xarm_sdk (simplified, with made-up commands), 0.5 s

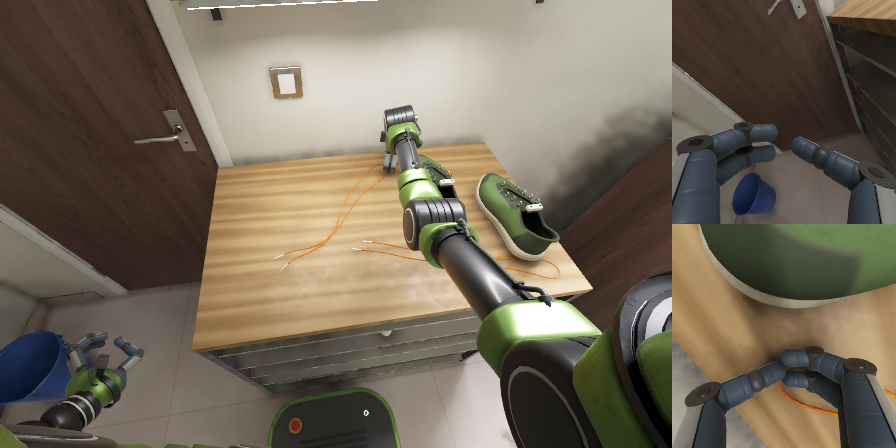R 816 -305 879, 1 0 -100, -93 37 -1, 0, tips 0 -7 128, 12 6 130, -12 5 130. L 351 461 888, 92 24 -30, 0 -79 -62, 13, tips 0 16 129, 12 -15 131, -12 -15 131. Base. Camera 106 -11 1544, 59 -9 -80, -15 -99 0
right.set_servo_cartesian([816.3, -305.3, 879.2, -179.6, 0.1, -111.5])
right.set_gripper_position(0)
right.move_thumb(0.0, -6.7, 128.2)
right.move_index(11.5, 6.1, 130.3)
right.move_middle(-11.5, 5.0, 130.4)
left.set_servo_cartesian([351.2, 461.4, 887.6, -116.2, -46.4, -55.7])
left.set_gripper_position(88)
left.move_thumb(0.0, 15.5, 129.4)
left.move_index(11.5, -14.6, 130.6)
left.move_middle(-11.5, -14.6, 130.6)
base.move(0.0, 0.0, 0.0)

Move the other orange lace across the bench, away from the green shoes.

right.set_servo_cartesian([814.7, -304.7, 875.9, -179.9, 0.0, -111.6])
right.move_thumb(0.0, 2.7, 122.1)
right.move_index(11.5, -1.5, 125.1)
right.move_middle(-11.5, -3.2, 125.3)
left.set_servo_cartesian([351.2, 461.4, 887.8, -116.2, -46.4, -55.7])
left.set_gripper_position(90)
left.move_thumb(0.0, 15.7, 129.5)
left.move_index(11.5, -14.9, 130.7)
left.move_middle(-11.5, -14.9, 130.7)
